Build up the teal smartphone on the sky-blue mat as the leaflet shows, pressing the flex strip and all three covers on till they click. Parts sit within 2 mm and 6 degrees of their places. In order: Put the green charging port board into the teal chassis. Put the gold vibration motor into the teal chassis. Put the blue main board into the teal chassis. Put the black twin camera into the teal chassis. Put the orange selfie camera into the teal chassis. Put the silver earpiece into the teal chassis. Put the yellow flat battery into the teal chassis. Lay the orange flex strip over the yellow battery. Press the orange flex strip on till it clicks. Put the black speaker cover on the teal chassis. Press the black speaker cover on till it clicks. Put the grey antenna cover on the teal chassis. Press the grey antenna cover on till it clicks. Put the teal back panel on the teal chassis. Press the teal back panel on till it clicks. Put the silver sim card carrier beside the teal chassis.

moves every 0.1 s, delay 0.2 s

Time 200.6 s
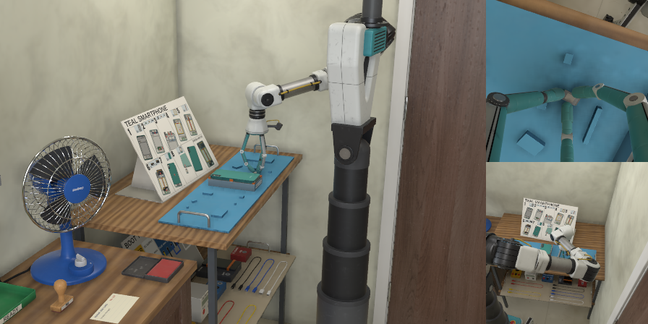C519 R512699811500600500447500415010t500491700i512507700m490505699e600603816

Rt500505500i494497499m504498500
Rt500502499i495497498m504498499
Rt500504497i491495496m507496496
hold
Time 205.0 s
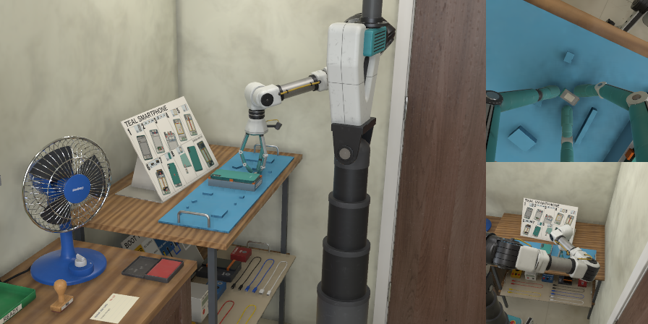C519 R511699810500600500456500410022t500483700i515508700m485509700e600603816

Rt500501500i499500500m501499500
R501499498t500506500i495498500m505497500
Ri495497500
Rt500506500i495497500m505497500
Rt500506500i495497500m505497500
R500499499t500506500i495497500m505497500
Rt500506500i494497500m505497500
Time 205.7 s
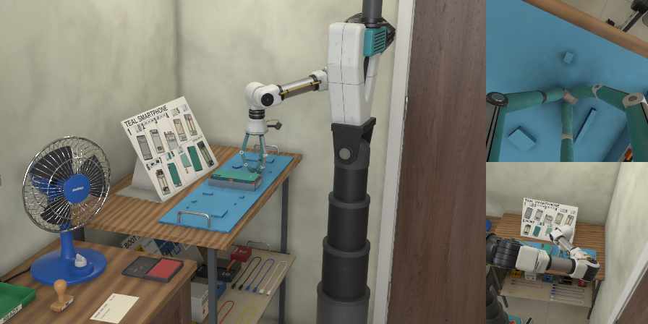C519 R511699810500600500456500410011t500489700i511507700m490506700e600603816

Rt500502499i495497498m504498498
Rt500505497i491495496m508496496
hold
hold
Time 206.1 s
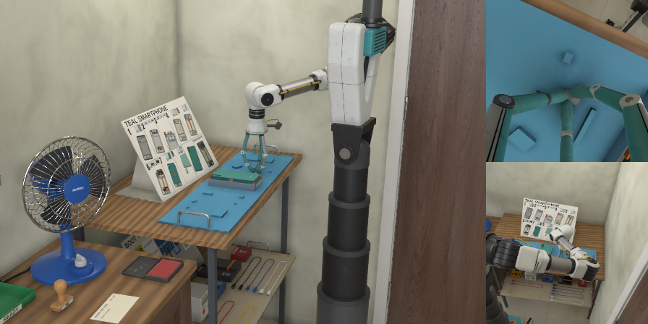C519 R511698810500600500456500410005t500494700i510506701m492504701e600603816

hold
R500494499
R501487498
R501482496500503500500
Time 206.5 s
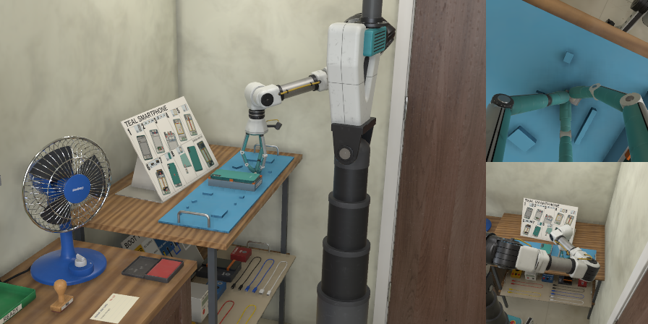C519 R511699810500600500456500410003t500497698i510504700m491503700e600603816

R501485495
hold
hold
Rt500501500i493498498m507498498
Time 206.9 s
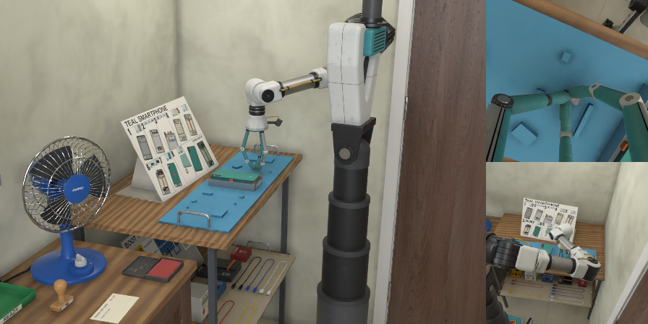C519 R512695809500600500454500411003t500497698i510503700m491503700e601601817

hold
R501495499
R501491499t500502499i491497497m509497497
R501490499
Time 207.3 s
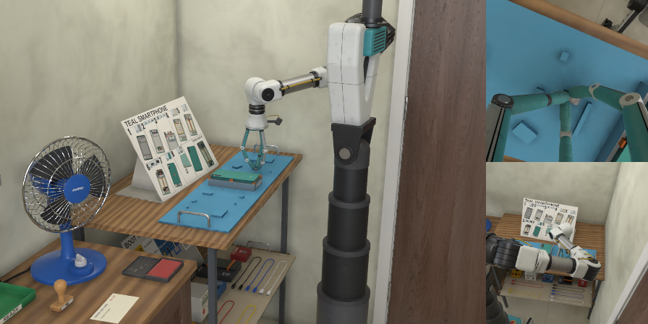C519 R511694809500600500454500411003t500496698i510503700m491503700e601601817

hold
Rt500501500i493499498m507498498
Rm507498497
Ri492498497m508498497
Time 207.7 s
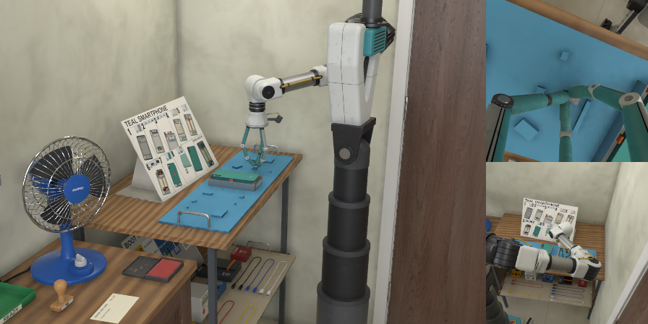C519 R512692809500600500454500411003t500496698i510503700m491503700e601600817

Rt500502499i491498497m509497497
hold
R500497497500501500500i493499497m508498497
R501492493500506500500t500501500i493499498m507498498
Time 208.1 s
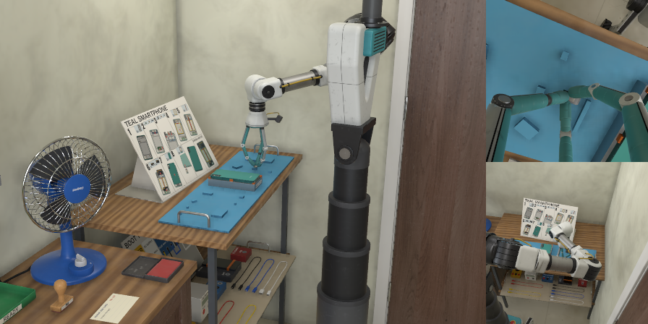C519 R512692809500600500454500411003t500496698i510503700m491503700e601600817

R502487485500513500500
R504484473501524500500
R505484460501535501500t500502499i492498497m509497497
R507489447500545501500
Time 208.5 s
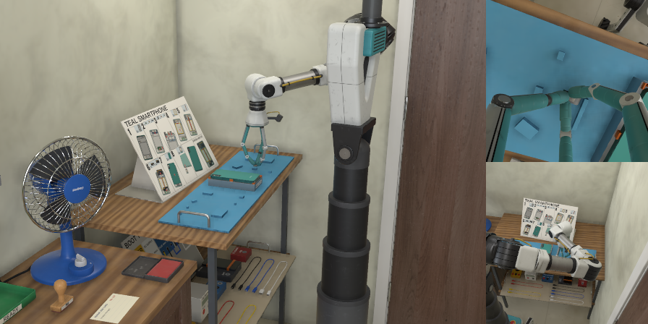C519 R512690807500600499449500414003t500496698i510503700m491503700e601600817

R508494438500553501500
R509498433499558501500t500501500i493499498m507498497
R509498432499559501500
R508498437499556501500
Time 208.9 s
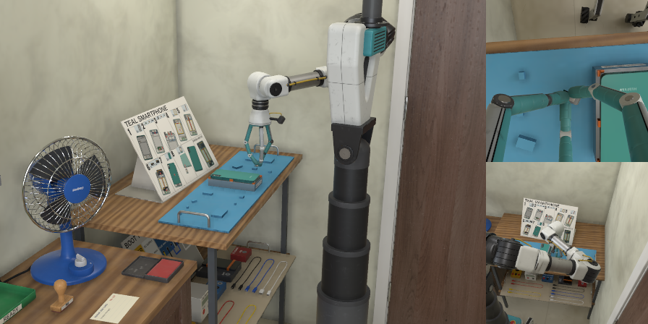C519 R514686792499600500416499446003t500497698i510503700m491503700e602603816

R508500444500550501500t500502499i492498497m509497497
R506505457500540501500t500501500i493498498m508498498
R504510469500528501500i493499498m507498498
R503513482499516500500
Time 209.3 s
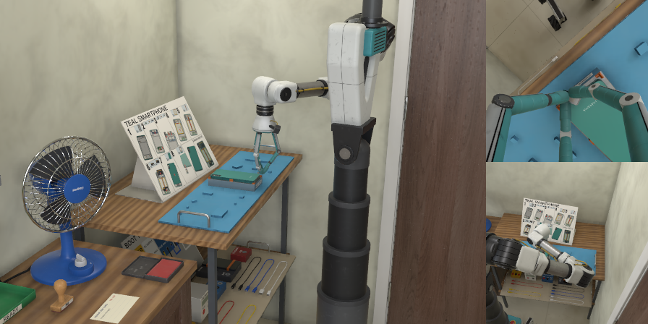C519 R517686771498600501400498507003t500497698i510503700m491503700e601614809

R502513490499508500500t500501499i492498497m508498497
Rt500502499m509497497
R501504498t500501499m508498497
Ri493499498
